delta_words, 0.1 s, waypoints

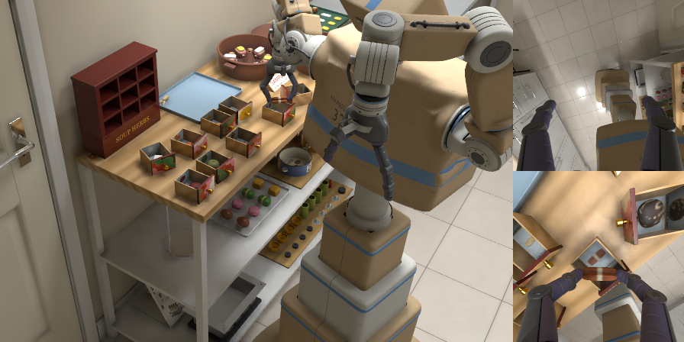R 109 1081 1740, -1 100 0, 98 1 20, 46, tips 0 -30 145, 0 33 146. L 216 739 928, 0 100 0, -68 0 73, 126, tips 0 75 146, 0 -74 147. Base. Camera 1158, 2 62 78, 100 -4 0

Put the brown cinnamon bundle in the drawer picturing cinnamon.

R down 1 tipaway 0 close 14t500513496i500481496 L right 0 tipaway 0 B501500500
